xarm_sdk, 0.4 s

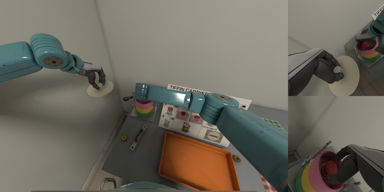R 567 3 171, 16 -10 -98, 99 -1 16, 61, tips 15 9 124, 21 85 125, 4 85 125. L 500 217 327, 0 0 -100, -97 26 0, 20, tips 17 -28 124, 21 -63 125, 4 -62 125. Base. Head 0 46. Camera 134 0 629, 69 0 -72, 0 -100 0
right.set_servo_cartesian([567.2, 3.5, 170.8, 170.5, 5.4, 88.5])
right.set_gripper_position(539)
right.move_thumb(15.2, 9.1, 124.4)
right.move_index(20.9, 85.1, 125.1)
right.move_middle(4.4, 84.8, 125.2)
left.set_servo_cartesian([500.1, 217.0, 327.1, 179.9, 0.2, -105.0])
left.set_gripper_position(178)
left.move_thumb(16.6, -27.5, 124.2)
left.move_index(21.4, -63.0, 124.8)
left.move_middle(3.9, -62.3, 124.7)
base.move(0.0, 0.0, 0.0)
head.move(0.0, 46.0)

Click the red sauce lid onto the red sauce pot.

right.set_servo_cartesian([568.3, 3.4, 167.8, 170.5, 5.4, 88.4])
right.set_gripper_position(542)
right.move_thumb(15.3, 9.2, 124.4)
right.move_index(20.8, 84.9, 125.1)
right.move_middle(4.4, 84.5, 125.3)
left.set_servo_cartesian([500.1, 217.0, 327.3, 179.9, 0.2, -105.0])
left.set_gripper_position(46)
left.move_thumb(16.6, -42.5, 120.3)
left.move_index(20.3, -54.3, 122.9)
left.move_middle(4.8, -54.5, 121.3)
base.move(0.1, -0.1, 0.0)
head.move(0.2, 46.0)
